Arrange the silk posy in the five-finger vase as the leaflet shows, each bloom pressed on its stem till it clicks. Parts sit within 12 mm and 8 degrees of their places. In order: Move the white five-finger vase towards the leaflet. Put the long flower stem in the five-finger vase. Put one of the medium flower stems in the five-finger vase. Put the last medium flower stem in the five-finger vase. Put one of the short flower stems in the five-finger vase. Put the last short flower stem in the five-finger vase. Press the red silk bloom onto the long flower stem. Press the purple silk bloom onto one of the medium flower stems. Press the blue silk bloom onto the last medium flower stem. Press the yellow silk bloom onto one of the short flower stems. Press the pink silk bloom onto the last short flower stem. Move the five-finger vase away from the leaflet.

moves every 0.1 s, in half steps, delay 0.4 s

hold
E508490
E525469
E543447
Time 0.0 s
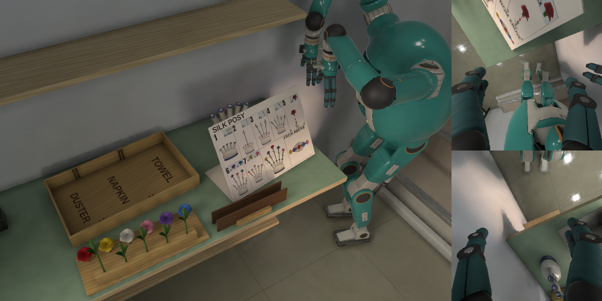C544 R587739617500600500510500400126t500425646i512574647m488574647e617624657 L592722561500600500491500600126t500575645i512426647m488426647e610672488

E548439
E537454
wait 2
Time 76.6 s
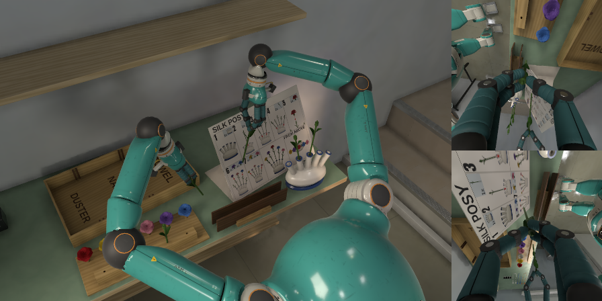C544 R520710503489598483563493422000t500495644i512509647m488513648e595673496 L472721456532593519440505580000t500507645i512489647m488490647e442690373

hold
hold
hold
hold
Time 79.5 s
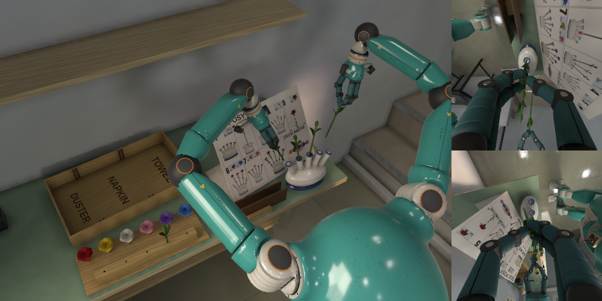C544 R598707526482597486535493407000t500495644i512509647m488513648e660675487 L537722496543590509468506595000t500507645i512489647m488490647e472691430

R496514494 L500500500
hold
R500500500
L500500500
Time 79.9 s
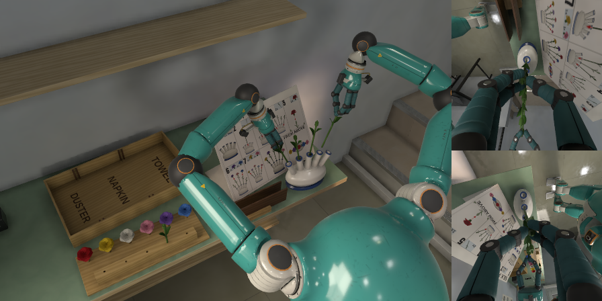C544 R594710517480597483536491407000t500495644i512509647m488513648e664676486 L541726496543590511468504595000t500507645i512489647m488490647e472692431

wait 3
R497500501 L498500499
hold
R500500500
hold
hold
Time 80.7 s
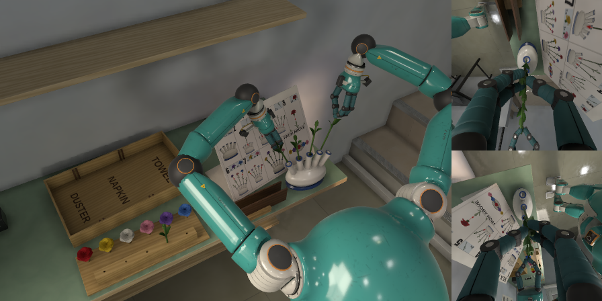C544 R593712516480597483536491407000t500495644i512509647m488513648e664677486 L541726496543590511468504595000t500507645i512489647m488490647e472692431

R498510499
R497522497498500499500 L502502501
R495528496 L505510502
R495528498 L509520504
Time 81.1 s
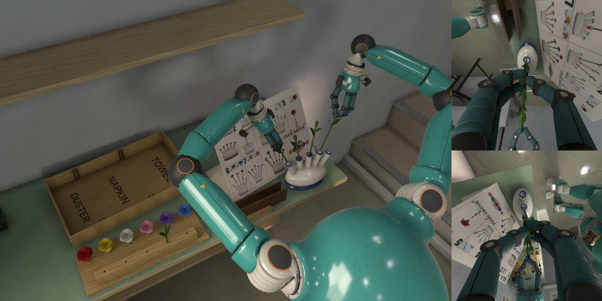C544 R593712516480597483536491407000t500495644i512509647m488513648e664677486 L540726496543590511468504595000t500507645i512489647m488490647e472692431

R494532499 L511524505
R492538499 L511526505
R493538497 L515532507
R493532497 L516536507
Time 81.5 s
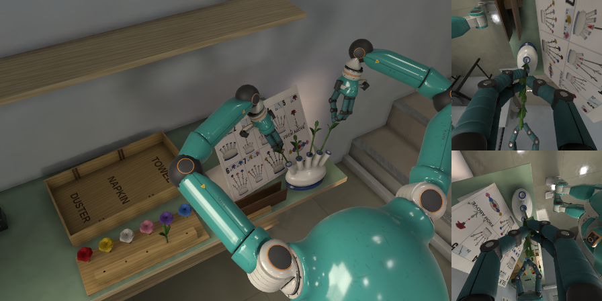C544 R592716516481596482536490407000t500495644i512509647m488513648e664678487 L541728497543590511468504595000t500507645i512489647m488490647e472693431

R496518498 L515534505
Re502494496 L514530504
R500500500 L508518501
R498500499
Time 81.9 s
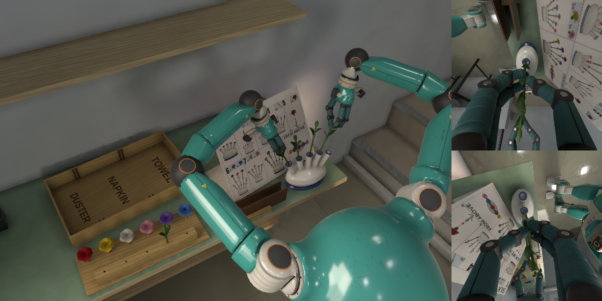C544 R591723515481597482536490407000t500495644i512509647m488513648e665680488 L544733498543590511468504595000t500507645i512489647m488490647e473695433

hold
hold
Rt500500499i500500499m500495499 Lt500499499i500501499m500500499
Rt500500499i500500499m500498500 Li500501500m500500499
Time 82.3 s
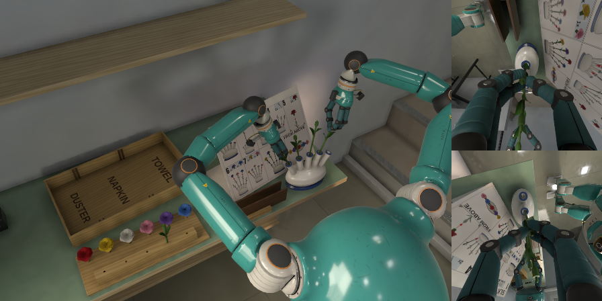C544 R590726515480596482536490407000t500495644i512509647m488513648e665680488 L546739499543590511468504595000t500507645i512489647m488490647e473698435

R500498500t500499500i500501500m500501500 Lt500501500i500499500m500499500
Rt500499500i500502501m500503500 Lt500502500i500498500m500498500
Rt500497500i500504500m500504499 Lt500503500i500497500m500497500
Rt500496500i500505500m500505499 Lt500505500i500496500m500496500
Rt500486501i500514500m500512499 Lt500513501i500488499m500488500
Rt500487501i500512500m500509499 Lt500513501i500487499m500487500
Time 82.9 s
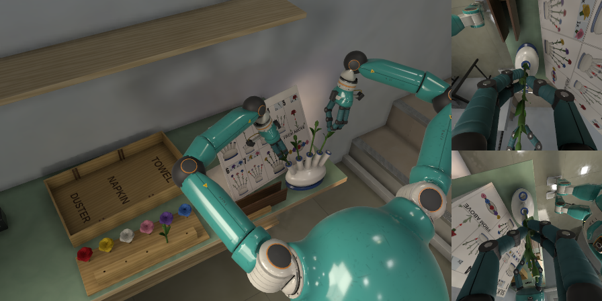C544 R590725515481596482536490407001t500493644i512510647m488513648e665680488 L546739499543590511468504595002t500508645i512487648m488489647e473698435

Ri500508500m500504500 Li500492499m500491500
Rt500495501i500502500 Li500499500m500497500
Rm500498500 Li500503500m500501500
hold
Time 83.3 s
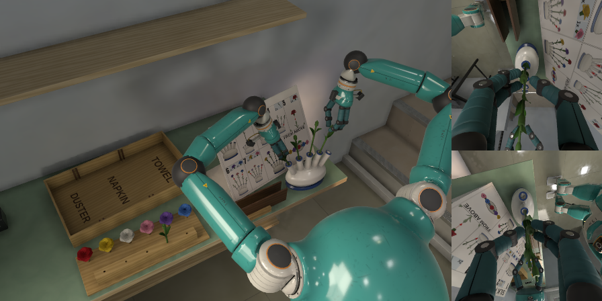C544 R590725515481596482536490407017t500485645i512518647m488521647e665680488 L546739499543590511468504595017t500516645i512481647m488482647e473698435

L499498502
Lm500501500
R502498501 L500498500
hold
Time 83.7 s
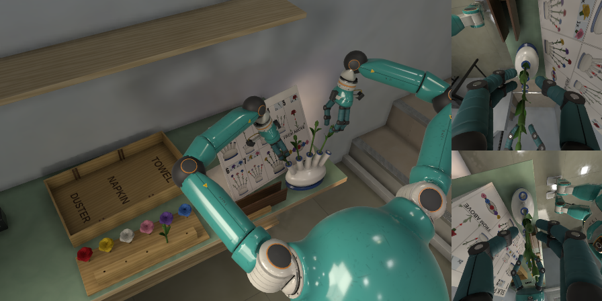C544 R590725515481596482536490407028t500477646i512522647m488523647e665680488 L546739499543590511468504595029t500523646i512477647m488477647e473698435

hold
hold
R501486503t500498500i500502500m500502500 L493488497t500508500i500492500m500492500
R504470506 L486474496501498503500t500516500i500484500m500484500
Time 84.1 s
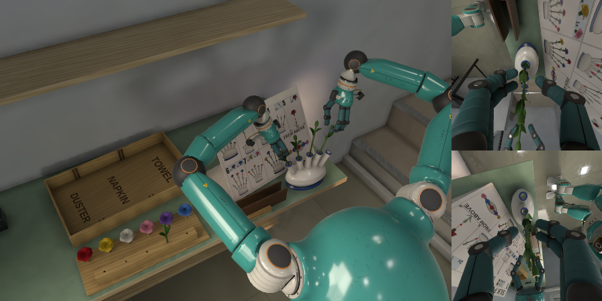C544 R590725515481596482536490407028t500477646i512522647m488522647e665680488 L546739499543590511468504595028t500523646i512478647m488478647e473698435

R501454513507498494500 L481466494497498512500
R497444521513496486500 L475470491492496523500
R492444527521494479500 L478482490490494533500
R488452527521494477500 L480494491486492540500
R489466519517496481500 L484498493486494540500
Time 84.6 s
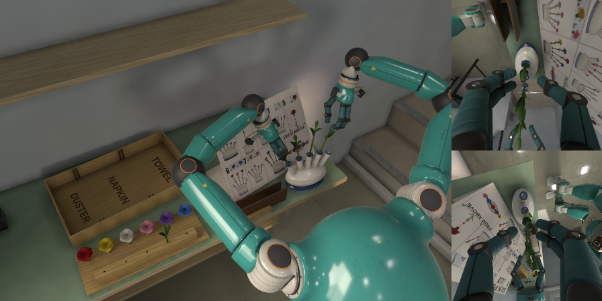C544 R591722516480596482536490407030t500476646i512523647m488523647e665679487 L545736498542590512467503594040t500529646i512472647m488472647e473696434

R492480512512498488500 L485498493489494534500
R495490506507498494500 L489500495493496525500
L493500497494498517500
hold
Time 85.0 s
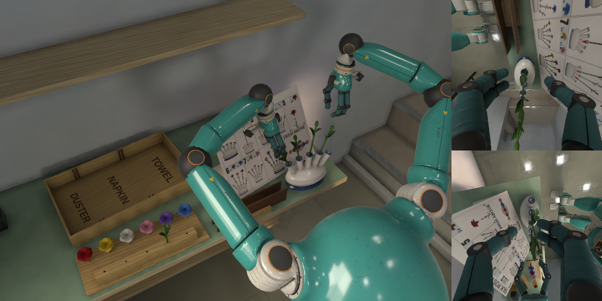C544 R590712521492599493539496408031t500475646i512524647m488524647e655673488 L540732497525597508464502593058t500538646i512463647m488463647e479688436

hold
B500500501
B502503508
B506507520
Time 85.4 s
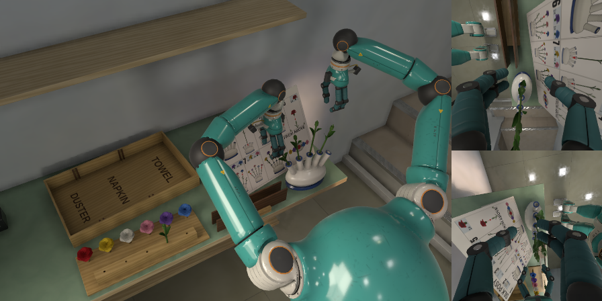C544 R589708523500600500540500408031t500475646i512524647m488524647e651671488 L537732495502600501460500592059t500539646i512462647m488462647e486684439

B511511535
L495502502500498500500 B515515549
B518519559
L498500499 B520522567
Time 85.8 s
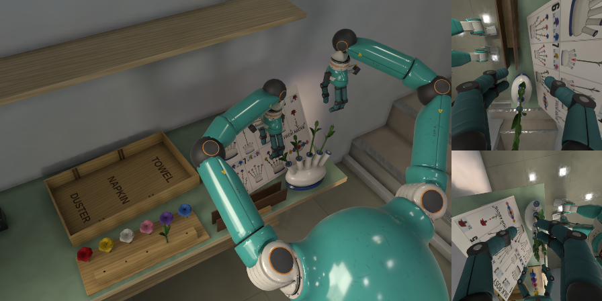C544 R587708523499600500541500409031t500475646i512524647m488524647e650671488 L535732495500600500459500591059t500539646i512462647m488462647e486684438

B521524571
B521524573
B521523571
R503500500 B519522566
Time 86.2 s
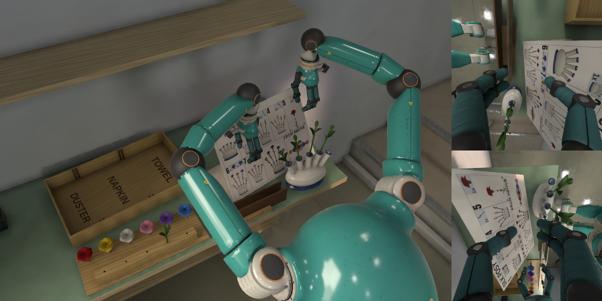C544 R559708525499600500553500415031t500475646i512524647m488524647e626671498 L512732489499600500446500584059t500539646i512462647m488462647e471684427

B517519557
B514515547
L503498500 B510511535
B506506520
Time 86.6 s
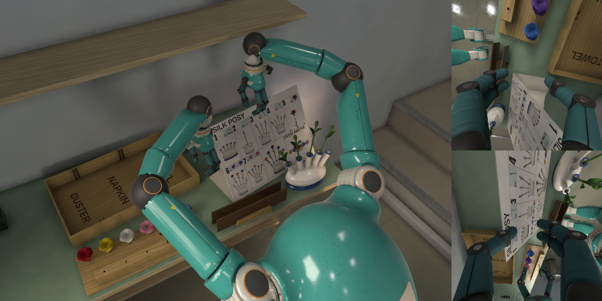C544 R515708518500600500570500429031t500475646i512524647m488524647e586671507 L477732474500600500429500571059t500539646i512462647m488462647e450684404

hold
R504500502500500500500
hold
hold
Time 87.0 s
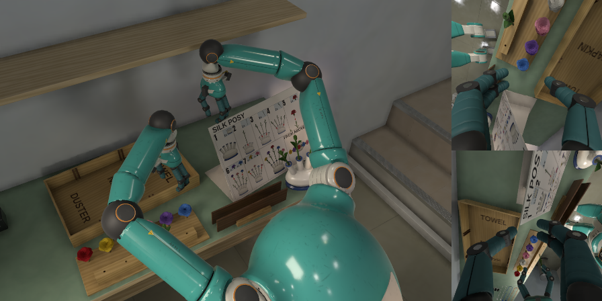C544 R487708509500600500580500440031t500475646i512524647m488524647e559671508 L455732459500600500420500559059t500539646i512462647m488462647e440684386

hold
R492506486500502500500t500506500i500495500m500495500 L484506492500502500500
R487514468500506500500 L467514482500506500500
R473524445500510500500i500495500m500495500 L445524468500512500500
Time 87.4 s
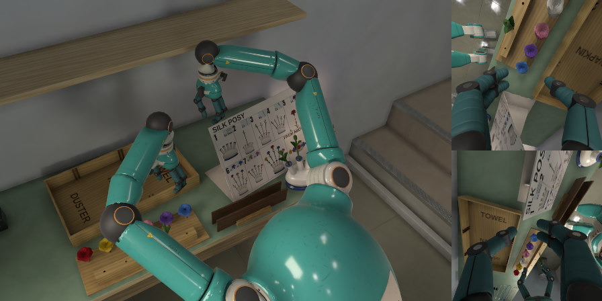C544 R486708508500600500580500440031t500475646i512524647m488524647e557671508 L454732458500600500419500559059t500539646i512462647m488462647e439684385

R465532427500512500500t500503499i500497499m500497499 L425530458500514500500
R458538412500514500500t500501500i500498500m500498500 L409536450500516500500
R455542404500516500500e451490473 L401540445500518500500
R453544401500516500500t500499500e447488467 L397542443500520500500
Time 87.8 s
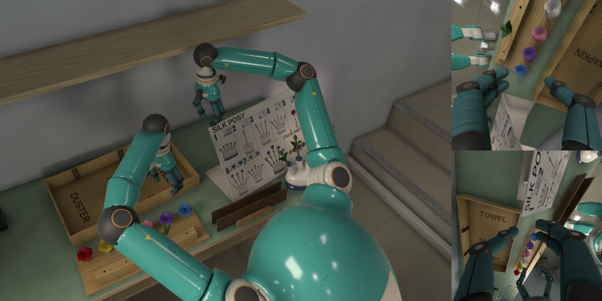C544 R484709505500600500579500439025t500479646i512521647m488521647e556671508 L451733456500600500420500560059t500539646i512462647m488462647e437685382

R453544401500516500500e441492463 L397542443500520500500
R453544401498516501500e439496460 L397542443500520500500
R453544401498516501500e436500455 L397542443498520501500
R453544401498516501500e434502449 L399542445500518503500
